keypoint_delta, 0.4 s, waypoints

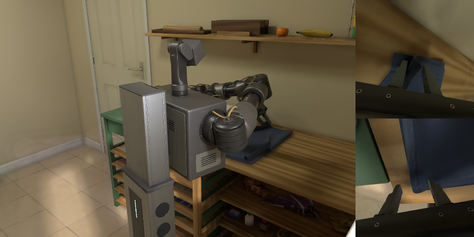R 131 670 1471, -12 99 10, 76 16 -63, 56. L 504 665 1718, 63 78 -3, 65 -54 -53, 32. Base. Camera 704, -1 34 94, 100 4 0

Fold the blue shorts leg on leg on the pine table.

R499478500501501501501501501 L480484514500501500500501500 B500500500
